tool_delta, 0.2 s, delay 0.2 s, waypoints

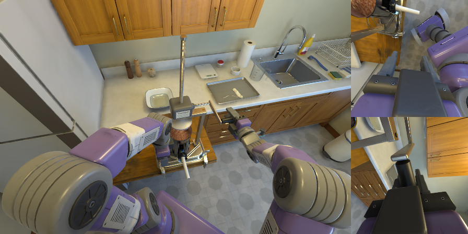R 252 560 470, -25 16 96, -3 -99 16, 32. L -53 620 282, 0 100 -1, 22 -1 -97, 64. Camera 967, 0 78 62, 100 0 0

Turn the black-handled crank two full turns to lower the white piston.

R498414554501501500492 L501499501500500500500
